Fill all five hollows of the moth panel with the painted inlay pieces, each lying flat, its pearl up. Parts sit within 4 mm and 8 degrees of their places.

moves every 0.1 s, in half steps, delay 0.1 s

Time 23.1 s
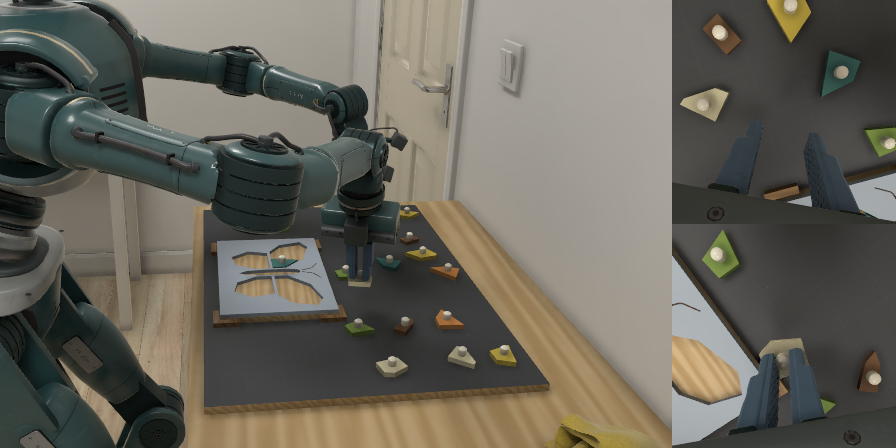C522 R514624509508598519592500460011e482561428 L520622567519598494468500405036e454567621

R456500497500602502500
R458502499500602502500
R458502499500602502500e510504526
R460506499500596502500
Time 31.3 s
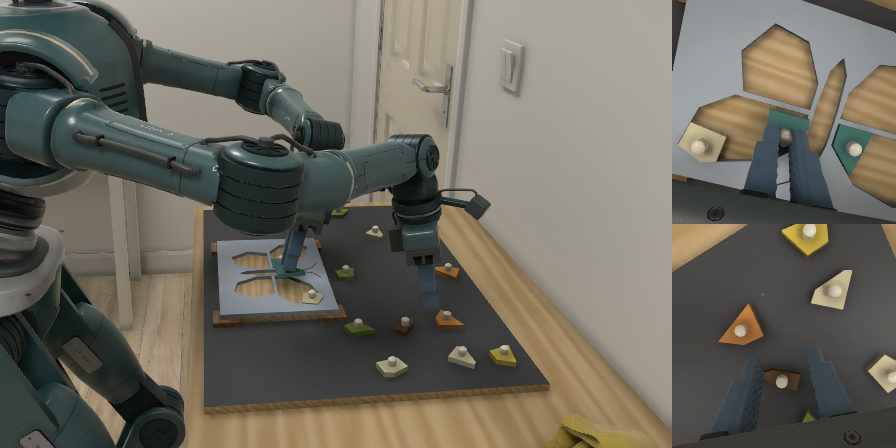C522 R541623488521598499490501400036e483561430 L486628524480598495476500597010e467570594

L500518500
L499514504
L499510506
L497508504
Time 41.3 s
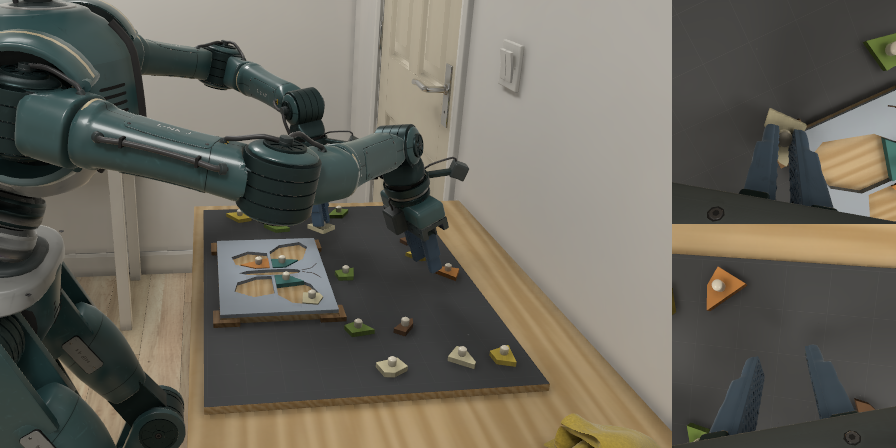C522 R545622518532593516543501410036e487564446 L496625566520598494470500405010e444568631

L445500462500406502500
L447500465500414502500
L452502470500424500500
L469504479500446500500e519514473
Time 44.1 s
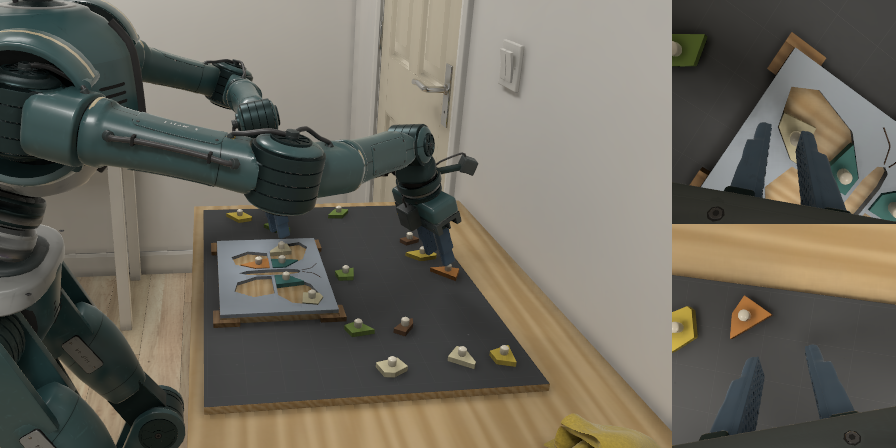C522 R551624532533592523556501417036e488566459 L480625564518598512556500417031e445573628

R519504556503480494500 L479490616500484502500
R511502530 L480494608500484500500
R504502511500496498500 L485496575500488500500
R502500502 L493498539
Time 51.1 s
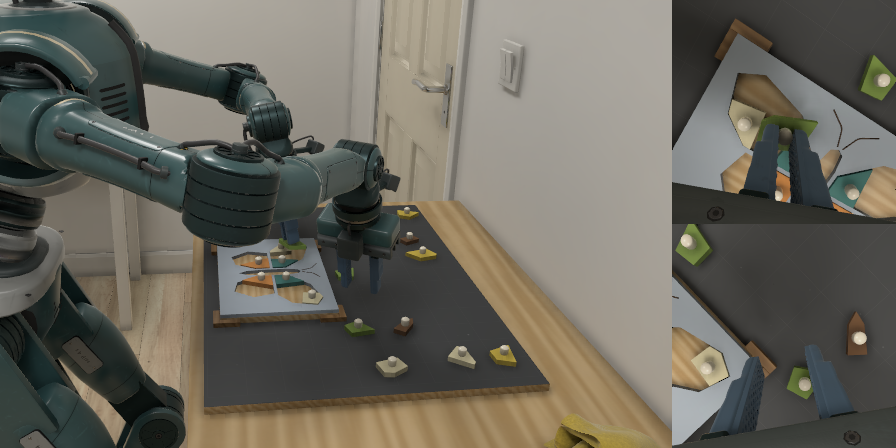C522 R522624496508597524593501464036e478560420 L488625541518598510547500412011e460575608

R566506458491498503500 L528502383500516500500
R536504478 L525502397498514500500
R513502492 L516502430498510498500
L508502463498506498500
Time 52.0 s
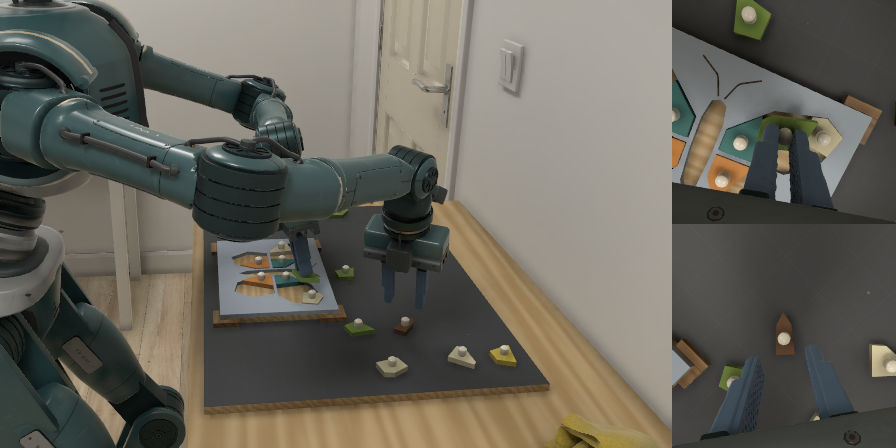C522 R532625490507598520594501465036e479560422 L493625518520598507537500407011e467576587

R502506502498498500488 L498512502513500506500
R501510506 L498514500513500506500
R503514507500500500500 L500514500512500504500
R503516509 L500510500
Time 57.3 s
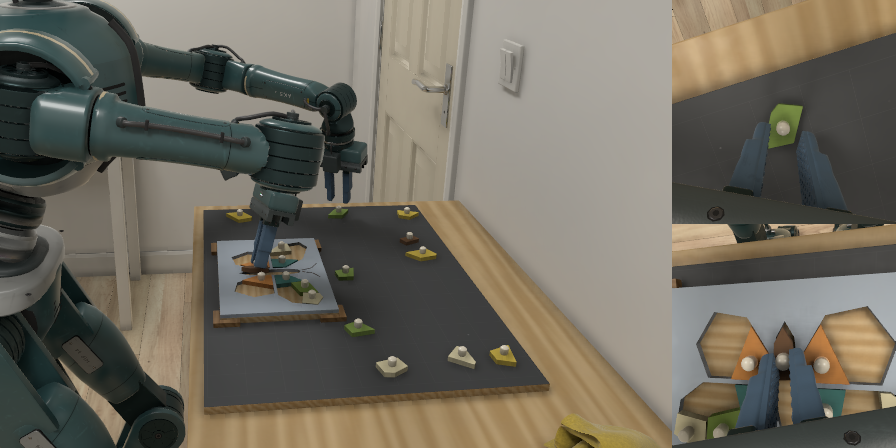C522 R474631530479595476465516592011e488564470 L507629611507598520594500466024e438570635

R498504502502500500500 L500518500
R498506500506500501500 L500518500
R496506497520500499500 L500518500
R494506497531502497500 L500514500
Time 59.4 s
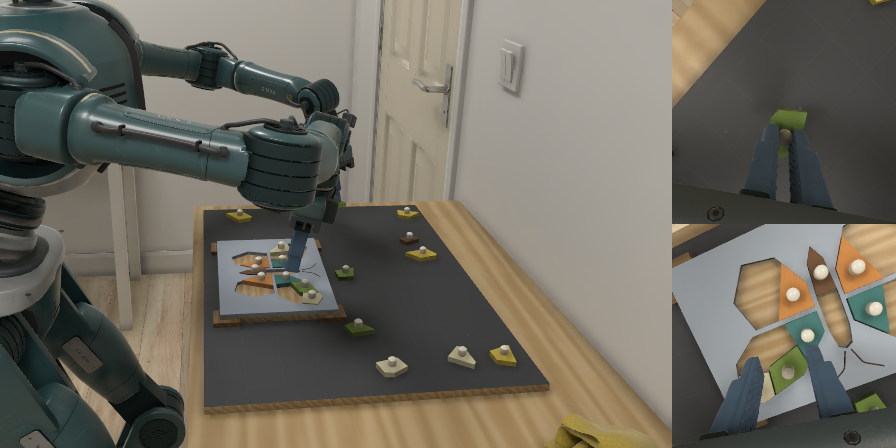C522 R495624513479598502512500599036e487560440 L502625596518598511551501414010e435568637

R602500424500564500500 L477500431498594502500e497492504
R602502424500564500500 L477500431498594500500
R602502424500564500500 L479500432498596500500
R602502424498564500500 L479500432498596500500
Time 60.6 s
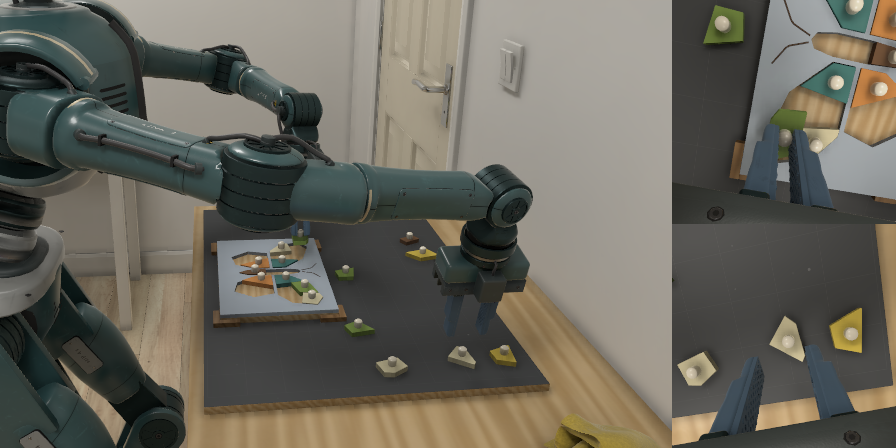C522 R551625469495598521598501518036e484561432 L489625552501598479400500497010e448568627

R504500501 L493502481500528500500
R502500502498500500500 L497502493500512500500
hold
hold
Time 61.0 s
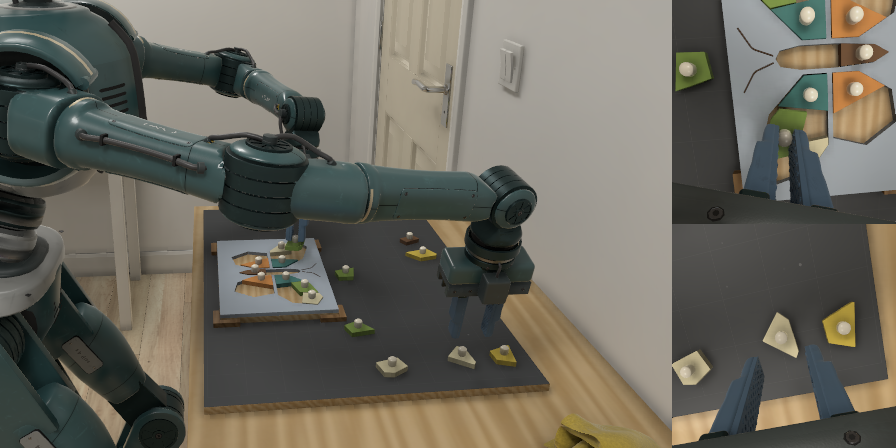C522 R552625469496598521598501517036e484561433 L488626549498598479401500511010e450569624

hold
R500502502 L500506500494500501500
R499504504500500500488 L500512500488500502500
R497510508 L502516500486500502500
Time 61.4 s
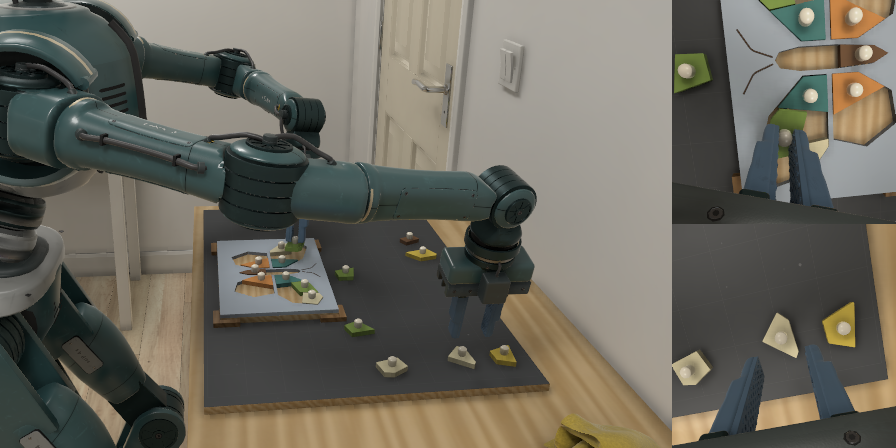C522 R552625470496598520598501518034e484561433 L488627549497597475401500511010e448570626

R496514510 L502514500488500500500
R496516510 L500510500
R497516508 L500506500
R497516506 L500504502
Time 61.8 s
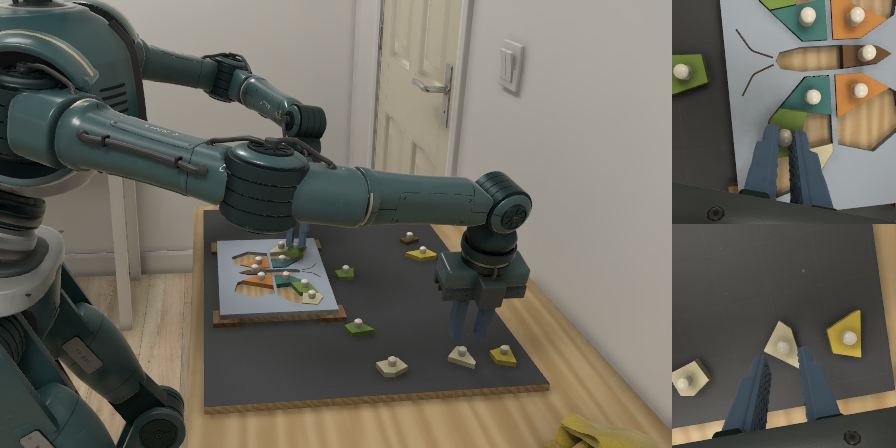C522 R551628472496598520598501518024e484562433 L488629549497595470401500511010e446572627

R499516506 L499504504
R499514504 L501504504
R500514502 L501506504
R500516500 L500506502
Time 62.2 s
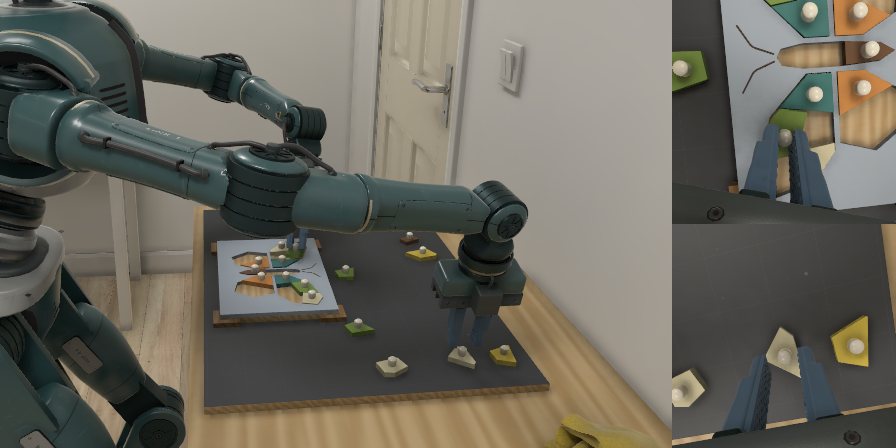C522 R551631473496598520598501518024e484564434 L488630550497595469401500511010e446572627

R500516500 L500504500504500501500
R500514500 L500506498512500500500
R500512500 L501506496519500497500
L500504498514500498500
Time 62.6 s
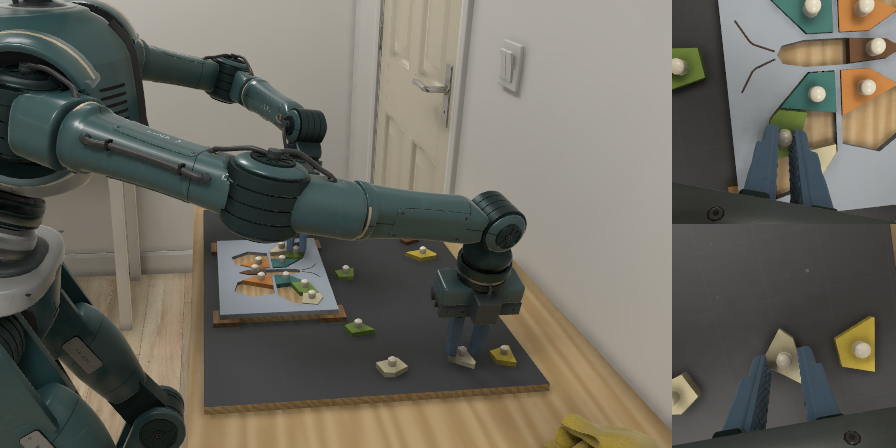C522 R551635472496598520598501518024e484566435 L488631550497597477401500511010e449572625

R500502500500500500476 L500502498506500499510
L500502500500500500507
hold
hold
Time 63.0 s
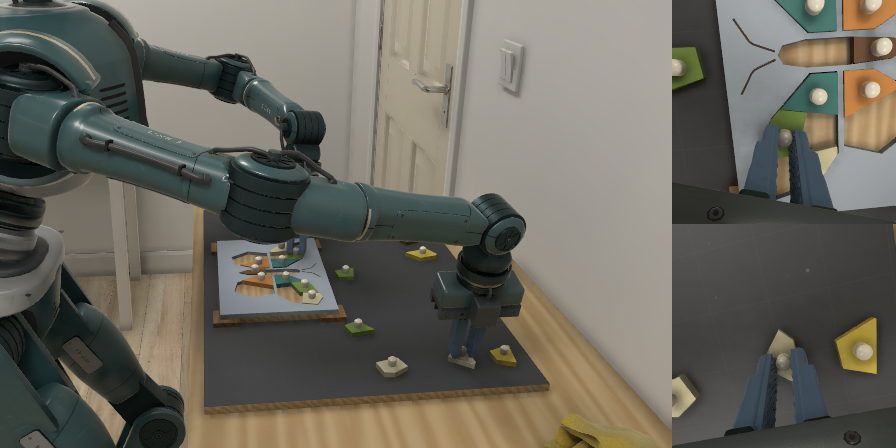C522 R551635473496598520598501518011e484566435 L488631550498598479401500511010e450571624

hold
hold
R500498500 L500498500
R500484500 L500488500
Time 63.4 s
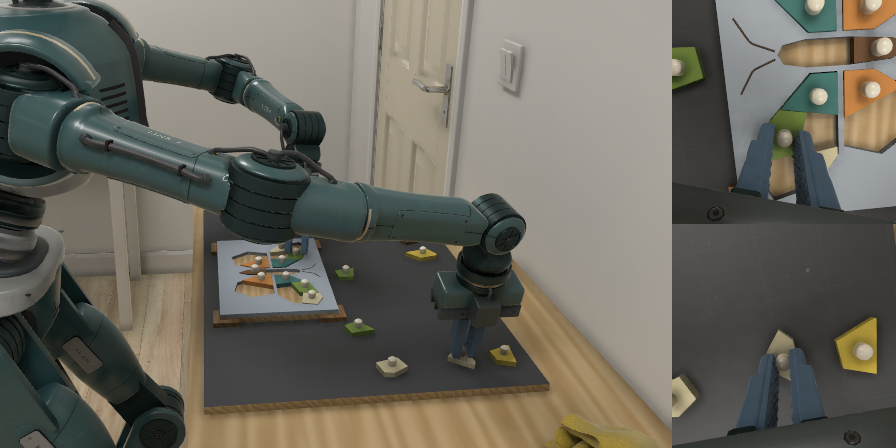C522 R551635473496598520598501518011e484566435 L488632550498598479401500511017e450571624

R500468500500502500500 L502478500500498500500
R493458505500510498500 L512474502500490500500
R480458511500522500500 L529474507500480500518
R460466522502546500500e483474446 L563478513500460500500
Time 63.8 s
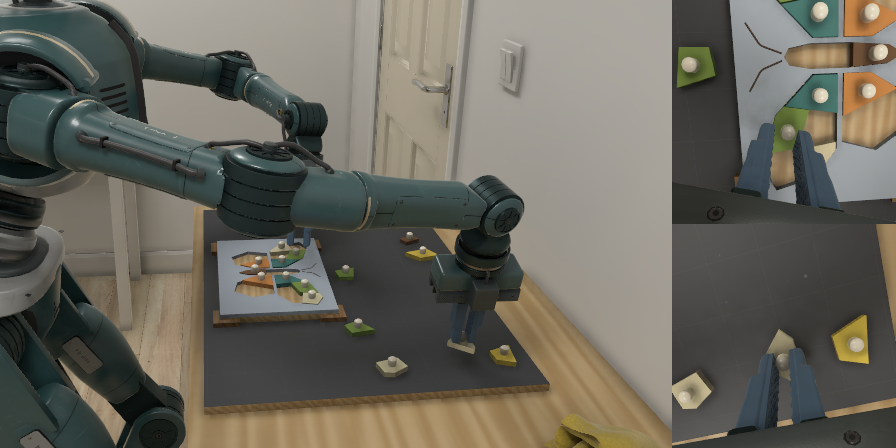C522 R549627474498598520600500509011e483562430 L491626550499598479400500503023e450569624

R444480533502568500500e474474439 L590486519502440500500
R433490537500578502500 L602492521502430498500
R430496541502582502500 L604496523500428498500
R432498541502584502500 L606498524500428498500
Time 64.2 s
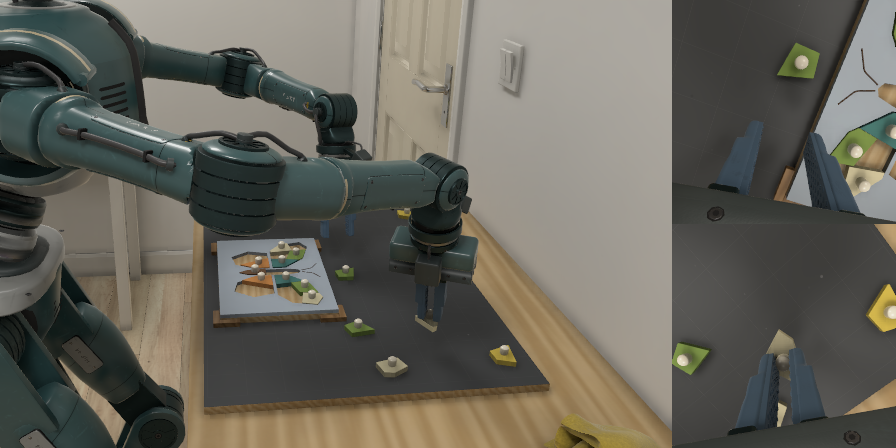C522 R536624481510598519590499456011e478557419 L512624555509598481410500456035e455568619

R433500539502582502500 L606498522502428498500
R433500539500582502500 L604496521502428498500
R430500541500584502500 L598498520500432498500
R430500543502586502500 L592498521500438498500
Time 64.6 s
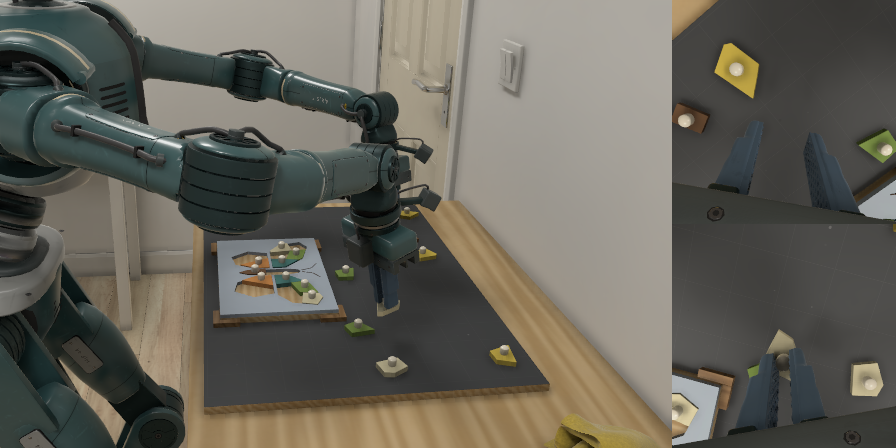C522 R521624490519598510548500412011e478556418 L534624560517598488445499416035e462567607

R430500541502590502500 L566498515502454498500
R428500543500594502500 L539498507502474498500
R423500546500596502500 L520500503500488498500
R421502548500598502500
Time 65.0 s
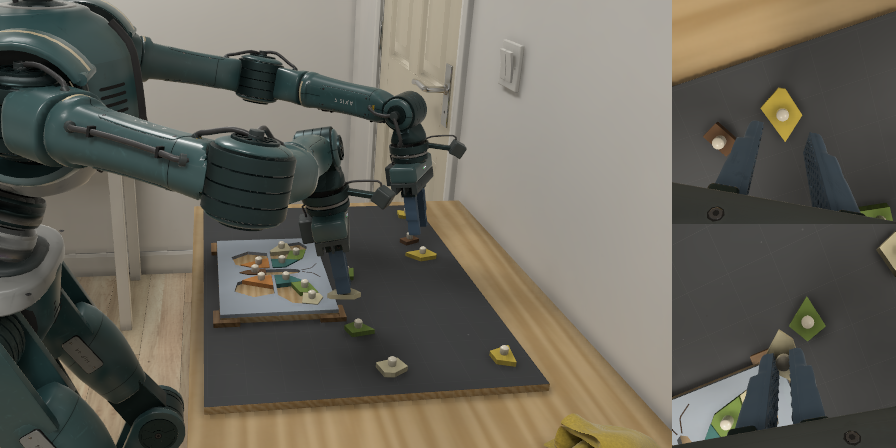C522 R505624500521598496481500402011e483559428 L544623562519598493466500406035e466566599

R426506542500594502500
R433512539502586502500
R451512528502564502500
R473510516500538500500
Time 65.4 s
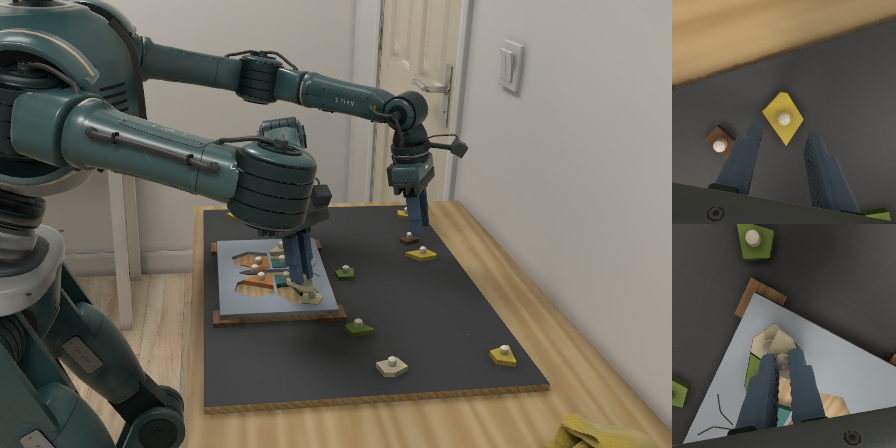C522 R491626508515598485428500430011e486565441 L544623562519598493466500406035e466566599

R488506508500518500500
hold
hold
R500508498493500505500 L500502500
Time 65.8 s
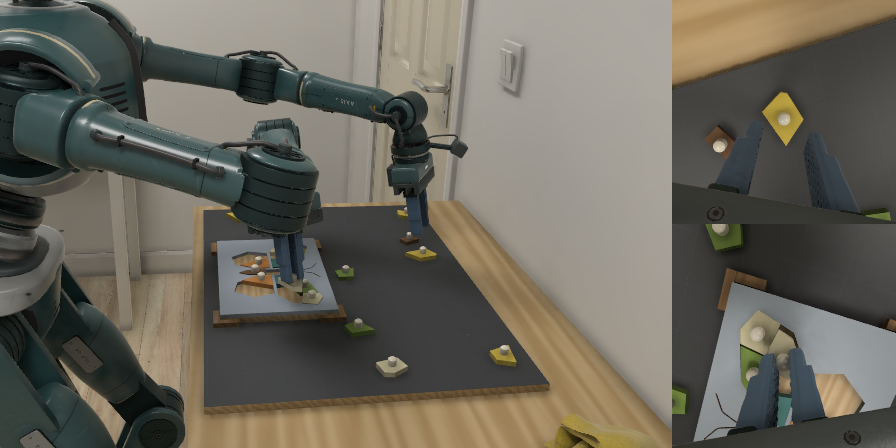C522 R490627509514598484423500436011e486566443 L544623562519598493466500406035e466566599

R500514498486500510500 L502506500500500500488
R500514500486498510500 L504512499
R500514500490498509500 L504516499
R500512500495500503500 L504518499
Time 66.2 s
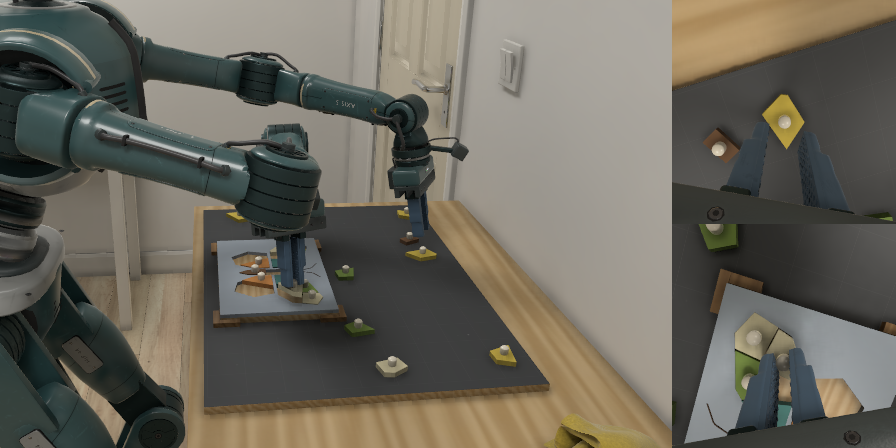C522 R490630509507597475424489436011e487567448 L545625562519598493467500406023e467567598

R500508500 L505518497
R502506502500500500500 L504518499
R504506503 L502518500
R502506502 L500520500
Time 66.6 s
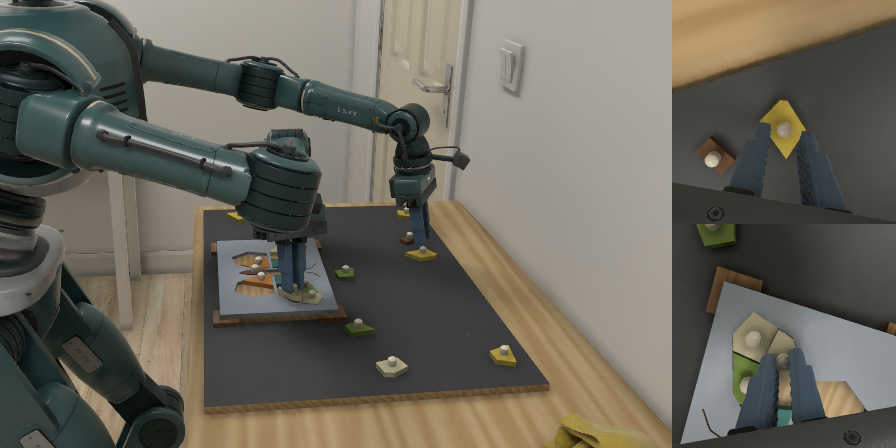C522 R490631509507596475424489436011e487568448 L546629562519598493466500406023e467569596

R500506500503500496500 L500518500
R500508498512500492500 L500516500
R499508496518500489500e494498464 L500514500
R499504496514500490500 L500508498
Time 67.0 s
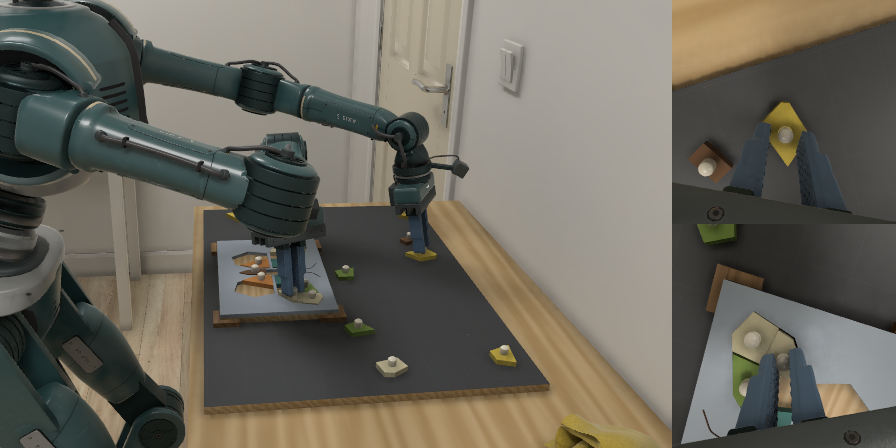C522 R490633509512598482423498436011e486568444 L546633562519598493466500406023e467570595

R498502498505500497510 L500504500500500498476
R500502500500500500507
hold
R500500500
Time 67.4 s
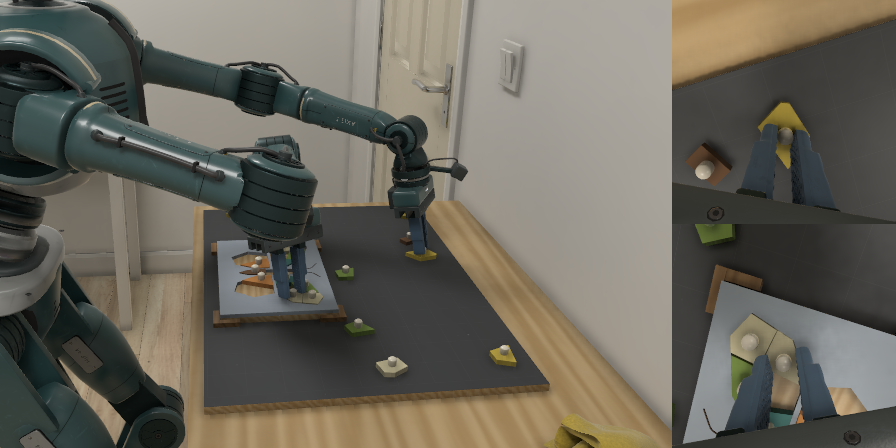C522 R490633509514598484423500436018e486568443 L545634562520598493466500406011e466571595

hold
hold
R500498500 L502496498
R500486500 L502486498
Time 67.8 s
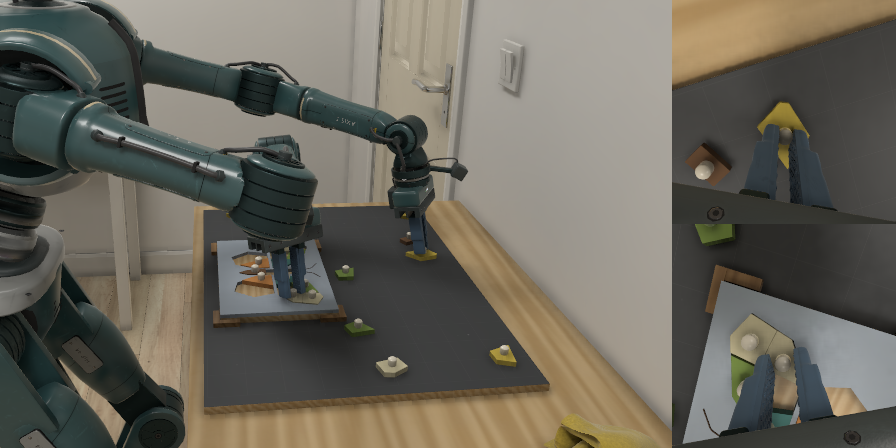C522 R490633509514598484423500436018e486568443 L546634562520598493466500406010e467571595

R502472498 L498474500
R511466496500496500500 L486466500500506500500
R524466488500490500518 L470466495500516502500
R555474475500478500500 L441474488500536502500
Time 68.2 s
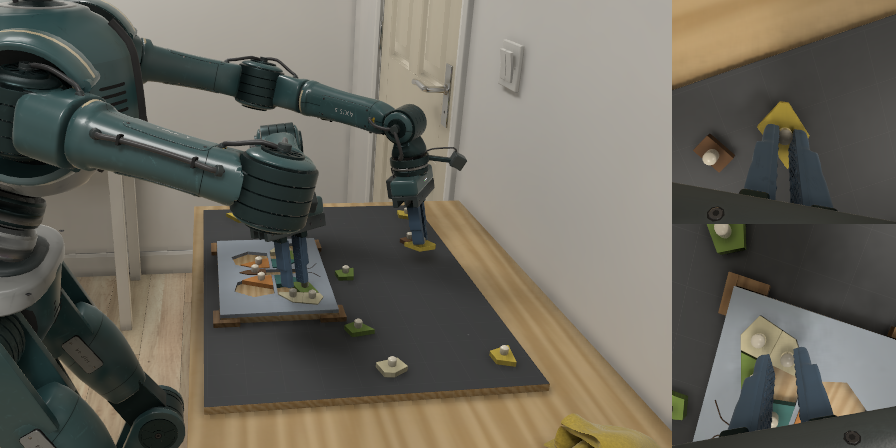C522 R492626507514598484426500433018e486564441 L543627561520598492461500408010e466568600

R582484461500466500500 L410484481500554502500
R601492454500458498500 L389494475500564502500
R608498451500456498500 L381498474500568502500
R610500449500454500500 L377502473500572502500
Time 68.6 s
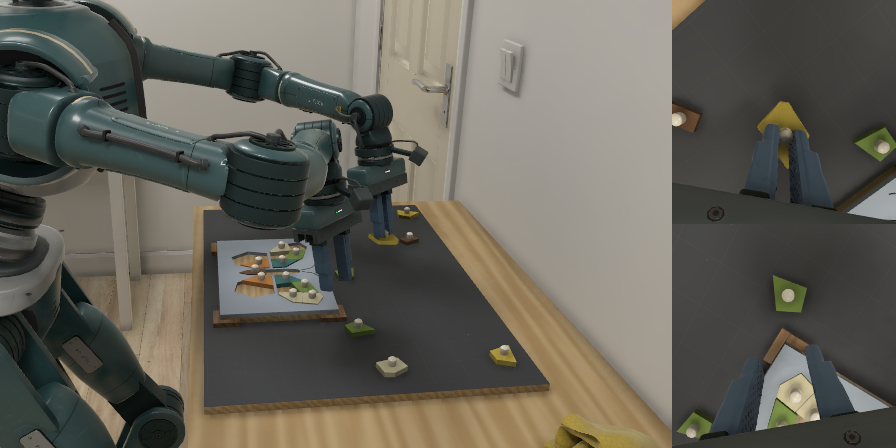C522 R513624498518598489448500415036e484560432 L521624556515598485425501434010e458568615

R610500449500454500500 L377502473497572504500
R610502449500454498500 L377500473497572504500
R610502447500454498500 L377500473500572502500e475498530
R610502447500454498500 L377502473500572502500e480498523
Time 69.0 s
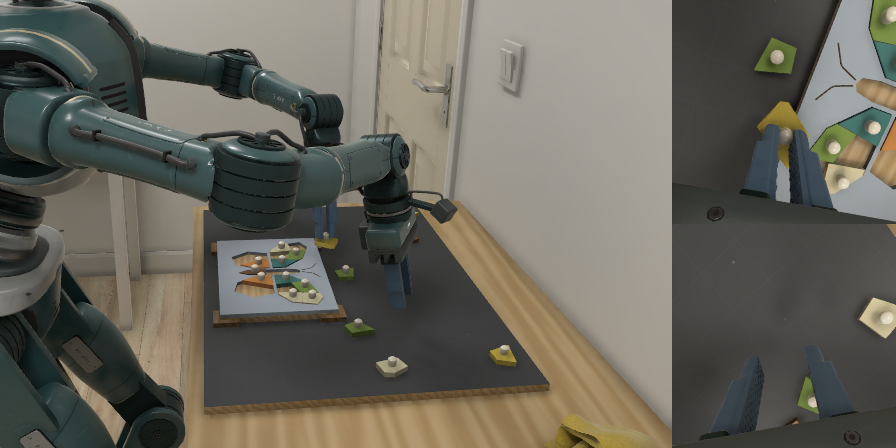C522 R537624486520598496479500402036e482559428 L494625550505598480402501482010e450569624

R610502451500454498500 L381502474500572502500e485498518
R603502456498456498500 L387504475500568502500
R590502460498462498500 L400504477500558502500
R559504473500474498500 L432504484500540502500
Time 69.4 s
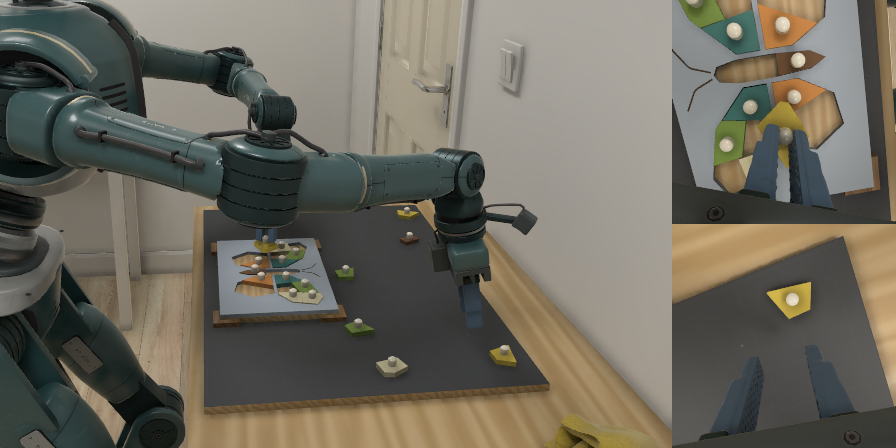C522 R559624476521598502511500401036e485560434 L470625545495598480405501530010e448569626

R531504487500486500500 L463502492500522502500
R513502496500494500500 L484502497500510502500
L496502499
hold
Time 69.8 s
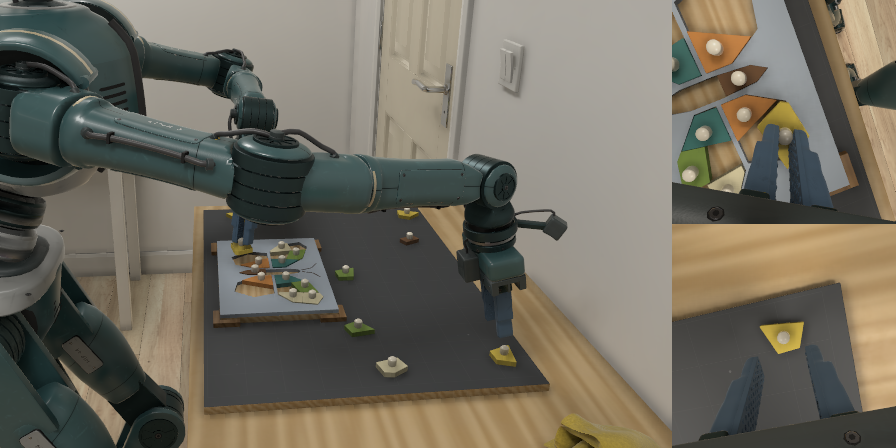C522 R563624474521598504517501401036e486561437 L465626544492598481409500541010e448569626

hold
R502502502 L504506501504500503500
R504506503500500500488 L506512503507500505500
R508512501 L504514503507500505500
R510516502 L502514500505500505500
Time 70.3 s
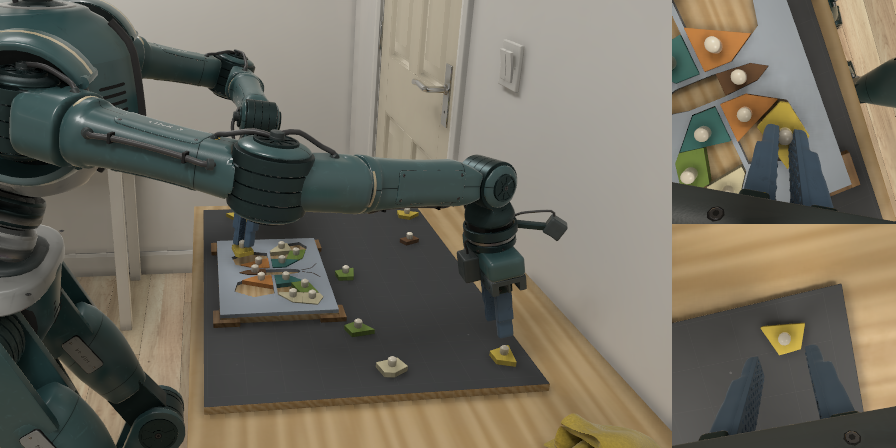C522 R563625474521598504517500401029e486562438 L466627544489598484409496540010e450570624

R510518502 L502512500
R508520501 L500508500
R506520501 L500506498
R504518501 L500506498
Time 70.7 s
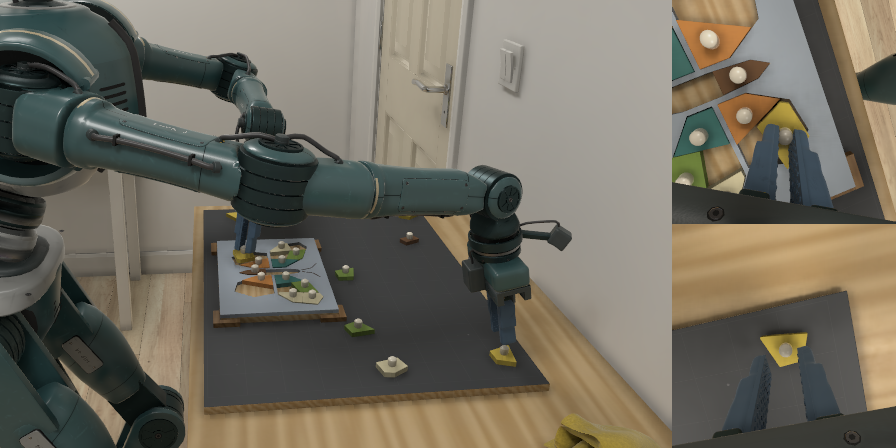C522 R565629474520598504517501401024e486564442 L466630544487598486409494540010e451571623

R502518500 L500506498
R500518500 L500506498498500498500
R500518500 L498506500495500495500
R500514500 L496506499491500492500
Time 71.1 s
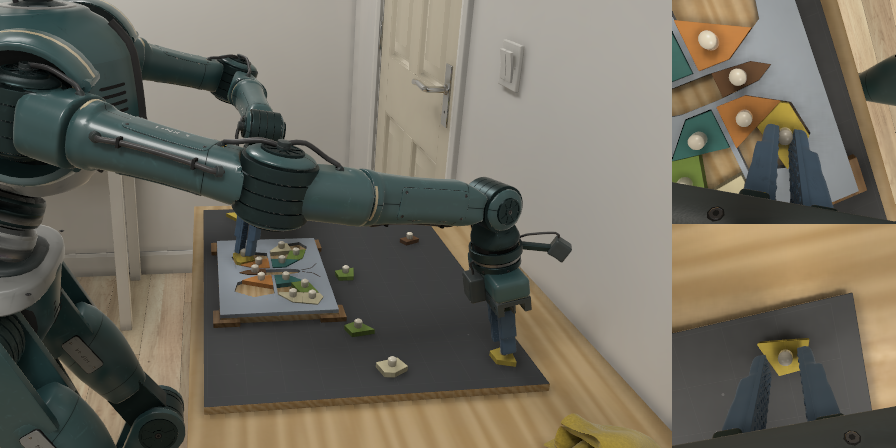C522 R566633475521598504517500401024e486566443 L466631544488598485409495540010e450572624

R500508500 L496504499493500495500
R500504500500500500476 L498502500496500497510
L500500500498500500507
hold
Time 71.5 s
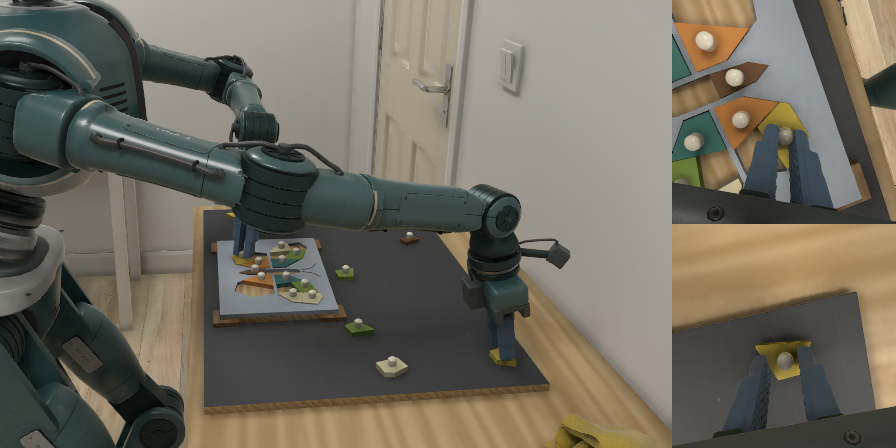C522 R566635474521598504517500401016e486566444 L466632544492598481409500540019e448572625

R500500500
R500496500
R500484500 L500490500
R500468500500498500500 L502480502500498500500
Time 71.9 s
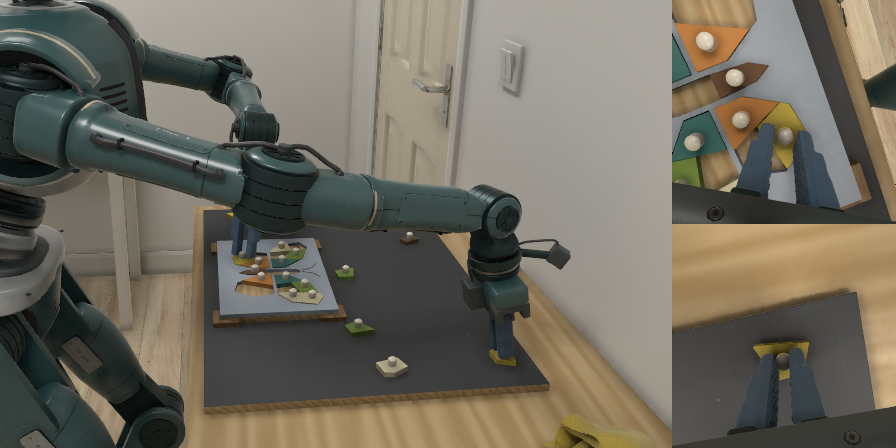C522 R566634475520598504517500401011e486566443 L466631544492598481409500540017e448572626

R491458503500490500500 L509472510500490500500
R476456510500478500500 L523472520502476500518
R450466522500450498500 L550478543502450500500
R426478532500426500500 L574488565500426500500
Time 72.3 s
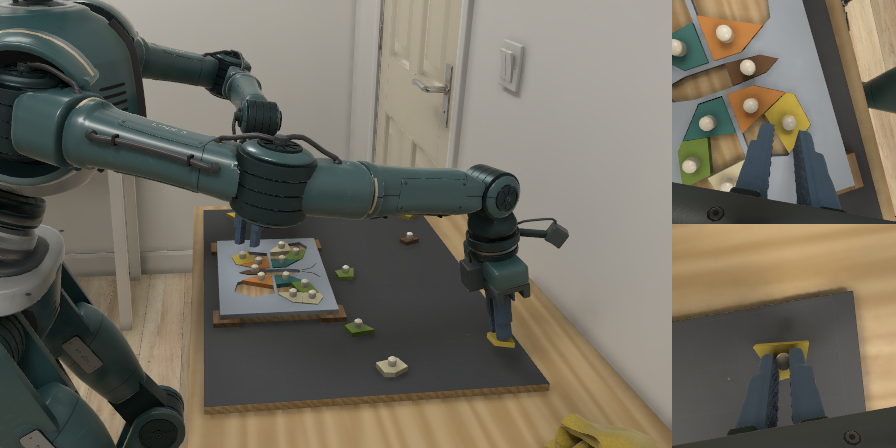C522 R562626476520598507530500405011e485562435 L469626547494598480404500528027e445569629

R408490539500410500500 L590494578500410500500
R401496544500402500500 L595498585502402500500e474486524
R399502544502400502500e484498465 L599500588502400498500e481486517
R399502544502398502500 L599498588502400498500
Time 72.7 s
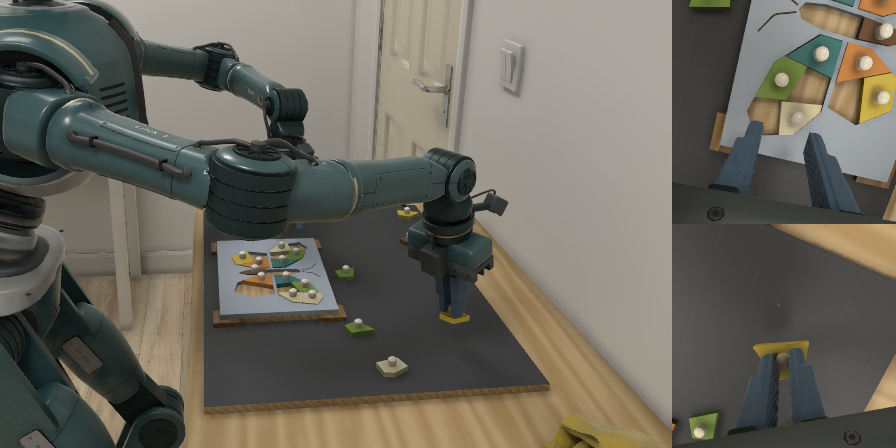C522 R543624485512598517583499445011e480561424 L489624565508598481408499460035e439566635

R399500544500398500500 L599498588502400498500
R399502546500398500500 L599500586502400498500
R401500544500400500500 L599500586502400498500
R399500544500400500500 L599498586502400498500
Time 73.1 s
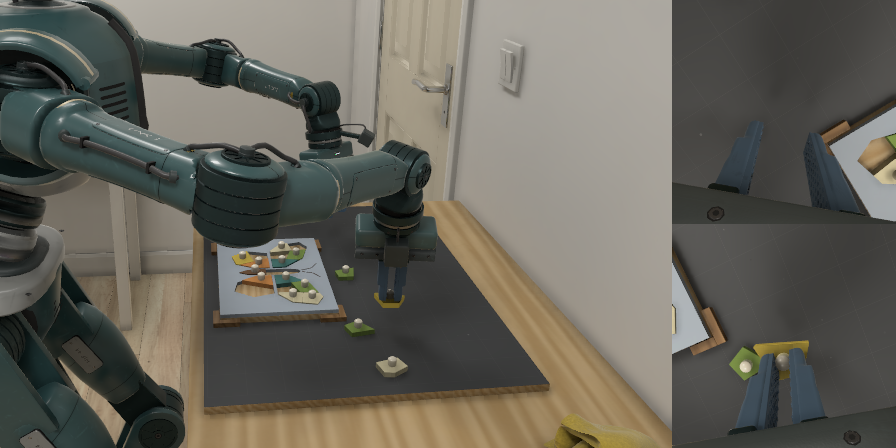C522 R521624495497598521598500518011e479562422 L510624584519598492461500408035e441566633

R399500544500400500500 L601498586502400498500
R401500544500400502500 L600498584502402498500
R406500543500404502500e520496540 L589498574502410498500
R410502542500408500500 L579498564502422498500
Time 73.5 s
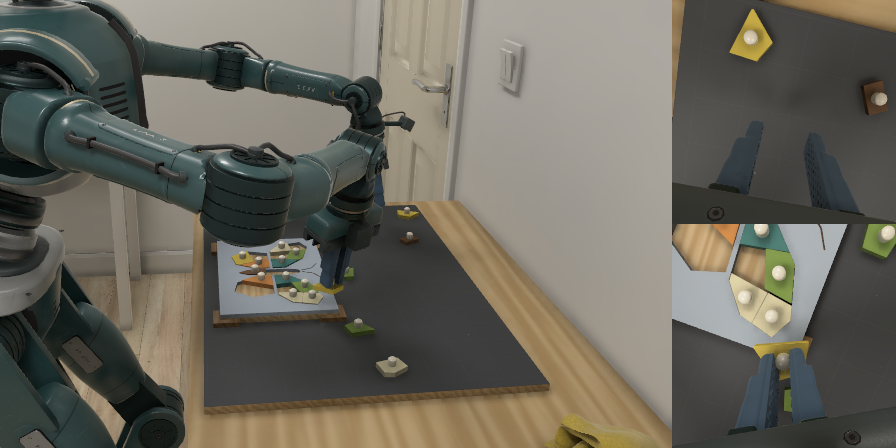C522 R499624504483598512560500580011e482562429 L531623603519598507533500406035e452566623

R412504540500412500500 L557498546502444498500
R419510537502418500500 L534498526502468498500
R441512527502440500500 L514498511502486498500
R465510514500466500500
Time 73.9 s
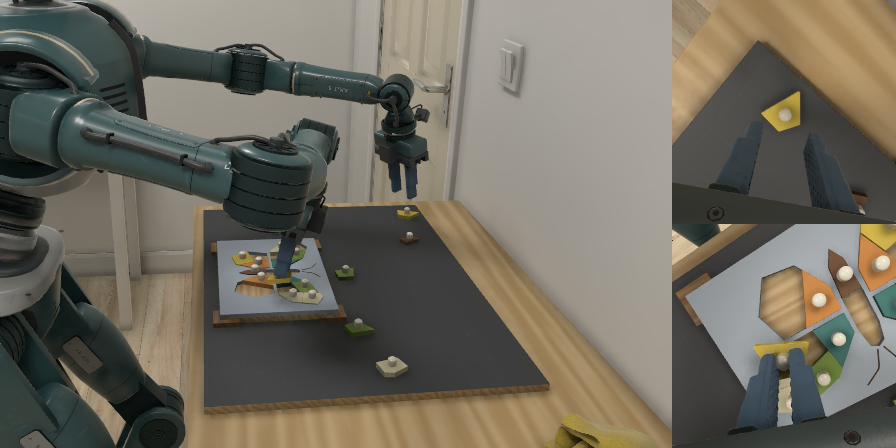C522 R481626513479598500501500600011e486563439 L541623612516598513565500424035e459565614

R485504506500486500500
L500500498500502500500
hold
R502500500
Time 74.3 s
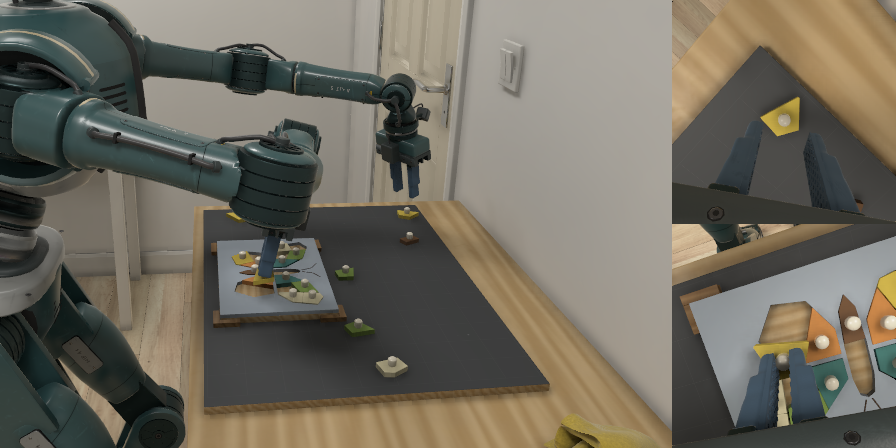C522 R478627514479598498490500600011e486564440 L542623612516598514565500424035e459565614

hold
hold
R500506500495500505500 L502504500
R498514500492500509500 L502508500500500500488
R498518500492500509500 L504516503
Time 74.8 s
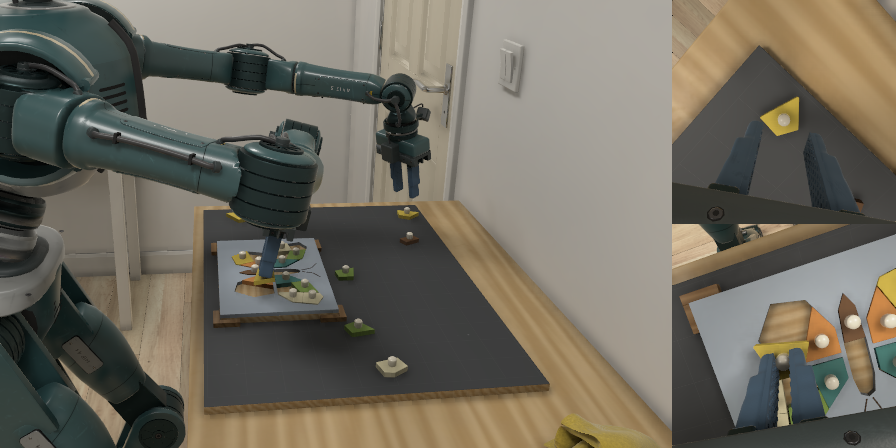C522 R478627514477597496491502600011e486565442 L542623611516598514565500424035e459566614

R498516500495500507500 L503520505
R500514502 L504522503
R499512504 L504522503
R502510502 L502524502
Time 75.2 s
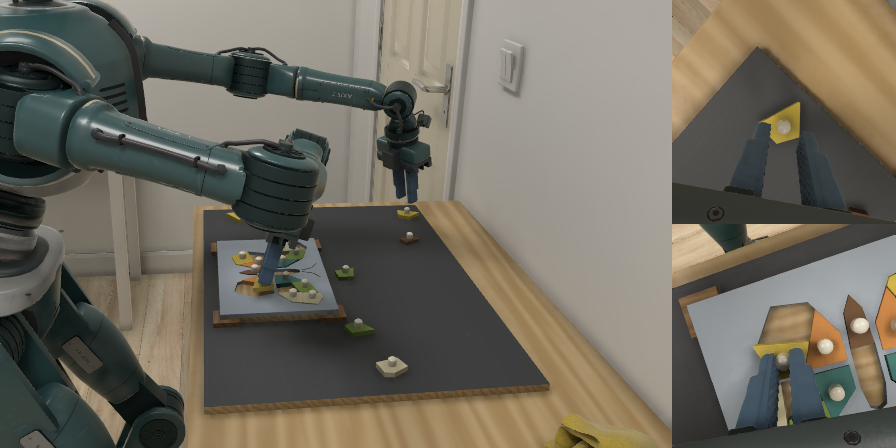C522 R478631514473596493491505599011e486567444 L543628612516598514565500424023e460567612

R502508500500500498500 L500524500
R502508500505500493500 L500522498
R500506498510500488500 L500518500
R498504498510500491500
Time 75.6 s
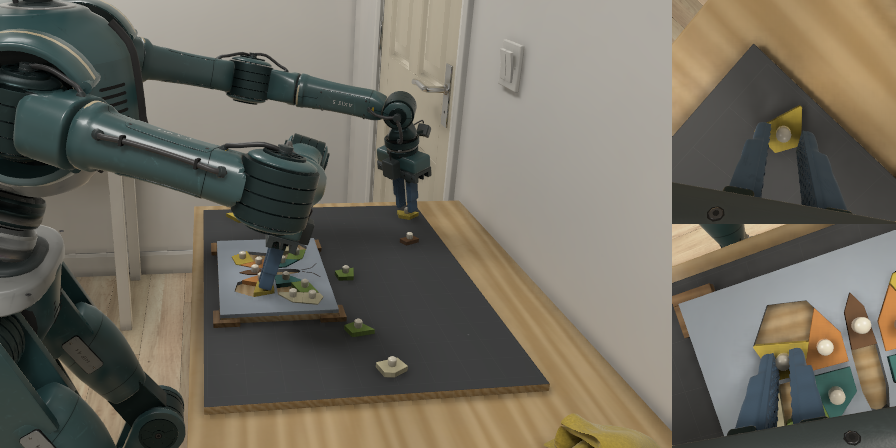C522 R478633514476597495491503600011e486567442 L543633612516598514565500424023e460570611

R500502498505500497510 L500504500500500500476
R500500500500500500507
hold
hold
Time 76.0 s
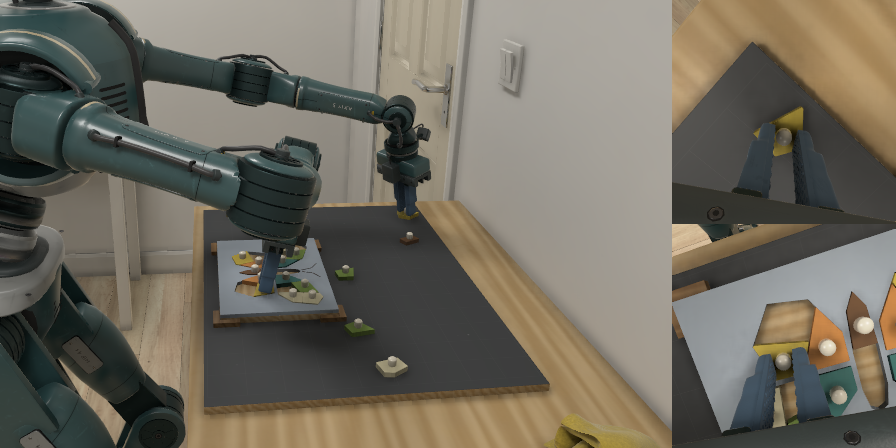C522 R478633514479598498490500600018e486567441 L543634612516598514565500424011e460570610

R500498500 L500498500
R500486500 L500486500
R502474498 L500472500500502500500
R510466489500508500500 L494464497500510500500
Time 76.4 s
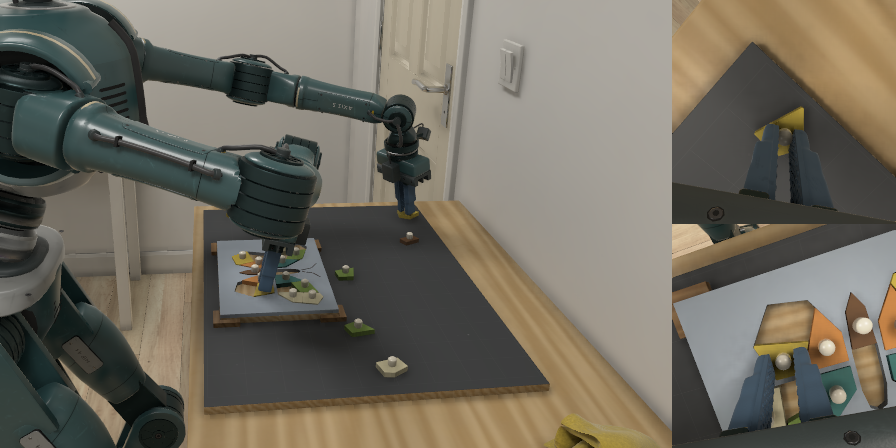C522 R478631514479598498490500600018e486566440 L543632612516598514565500424011e460568611

R520466477500522500518 L486464487500522500500
R542474452500546500500 L470474473500548502500
R564484430500568500500 L454484460498574502500
R577492416500582500500 L445494452498590502500e454496557
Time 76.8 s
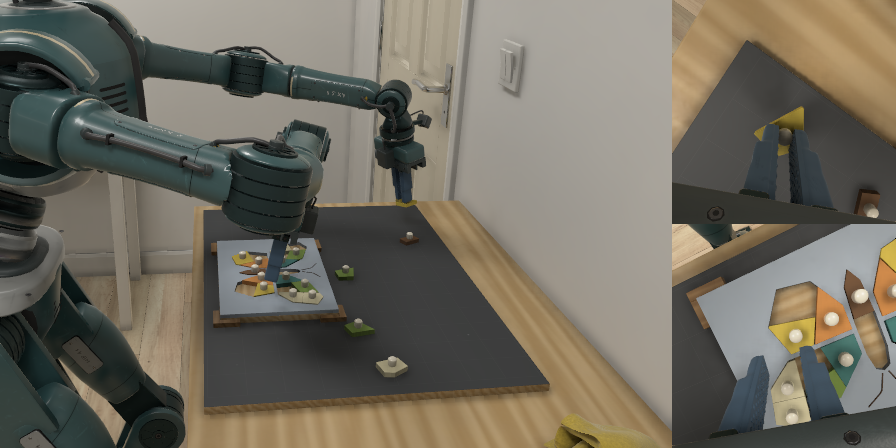C522 R485625506479598503516500599036e482562428 L538625608519598509542501409011e453567621

R584498411498588500500 L442500448498596502500e458496548
R587502407498590502500e456484426 L440502445498600502500
R587502407500590502500 L440502447498600502500
R585500407500590500500 L440500447498600502500
